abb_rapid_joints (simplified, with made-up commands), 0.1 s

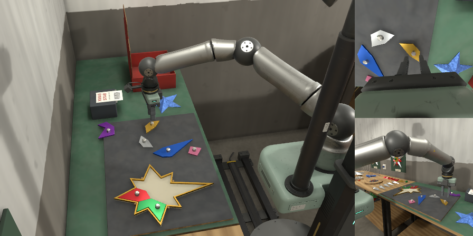R joints -33 68 54 60 -52 73 -17, 411 565 70, 0 0 -100, 99 14 0, 28. Torso joints 462. Base. Camera -705 670 960, 76 -15 -63, -18 -98 1
MoveAbsJ [-33.2,68.1,54.3,60.4,-51.9,73.5,-17.3], v10, fine, tool0;
g_MoveTo 27.6;
Set_torso [462.4];
Set_base [0.0,0.0,0.0];

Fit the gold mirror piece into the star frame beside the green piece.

MoveAbsJ [-33.3,68.5,54.1,60.5,-52.0,72.9,-17.2], v20, fine, tool0;
